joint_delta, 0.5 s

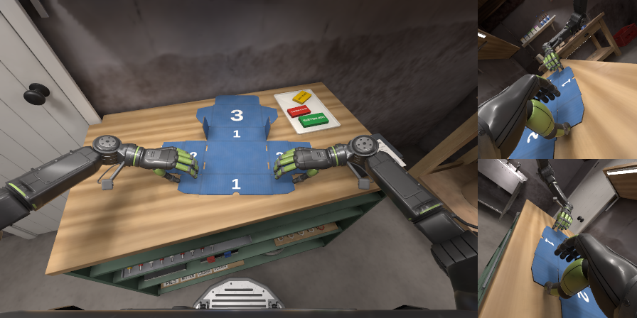R joints 30 43 -35 85 116 -71 -81, 438 -151 33, 0 50 -87, 0 87 50, 57, tips 14 10 124, 21 82 125, 4 82 125, -12 82 122, -28 84 109. L joints 48 55 -66 84 139 -59 -94, 441 168 33, 2 -50 -86, 0 86 -50, 56, tips 15 -10 124, 21 -81 125, 4 -82 125, -12 -82 122, -28 -85 110. Torso joints 458. Base. Head 0 52. Camera 96 0 561, 62 0 -78, 0 -100 0

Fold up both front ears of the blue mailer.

R504493497507496505512490t501504501i500500500m500500500r500500500l500500500 L501495500510497508511490t500497501i500500500m500500500r500500500l500500500 B500500500 E500500
